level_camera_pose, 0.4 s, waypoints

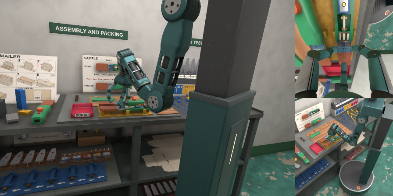R -127 276 880, -19 98 -6, -21 -10 -97, 53, tips 0 -30 154, 30 17 155, -34 20 152. Base. Camera 357, 2 27 96, 100 -8 0
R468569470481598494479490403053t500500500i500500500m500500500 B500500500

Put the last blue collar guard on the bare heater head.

R468570470481598493479489403038t500504499i493497498
